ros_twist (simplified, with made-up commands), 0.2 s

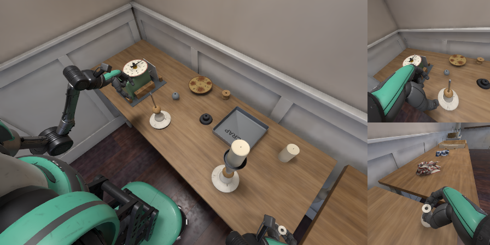R 306 -614 92, 63 -11 -77, -16 -99 0, 17, tips 15 31 124, 23 63 125, 5 63 125, -10 41 59, -21 40 54. L 472 119 275, 21 -36 -91, -87 -49 0, 40, tips 15 -9 124, 15 -84 126, 6 -44 74, -10 -40 66, -21 -39 59. Base. Camera 174 -375 794, 42 33 -84, 51 -86 -8

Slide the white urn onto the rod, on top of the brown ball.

right_twist: {linear: {x: 0.000, y: 0.000, z: 0.000}, angular: {x: 0.00, y: 0.00, z: 0.00}}
right_gripper: {position: 0.002}
right_thumb: {thumb_x: 0.000, thumb_y: 0.000, thumb_z: 0.000}
right_index: {index_x: 0.000, index_y: 0.000, index_z: 0.000}
right_middle: {middle_x: 0.000, middle_y: 0.000, middle_z: 0.000}
right_ring: {ring_x: 0.000, ring_y: 0.000, ring_z: 0.000}
right_little: {little_x: 0.000, little_y: 0.000, little_z: 0.000}
left_twist: {linear: {x: 0.000, y: 0.000, z: 0.000}, angular: {x: 0.00, y: 0.00, z: 0.00}}
left_gripper: {position: 0.046}
left_thumb: {thumb_x: -0.001, thumb_y: 0.025, thumb_z: 0.003}
left_index: {index_x: 0.010, index_y: -0.037, index_z: 0.002}
left_middle: {middle_x: -0.003, middle_y: -0.005, middle_z: 0.062}
left_ring: {ring_x: 0.000, ring_y: 0.000, ring_z: 0.000}
left_little: {little_x: 0.000, little_y: 0.000, little_z: 0.000}
cmd_vel: {linear: {x: 0.000, y: 0.000}, angular: {z: 0.00}}
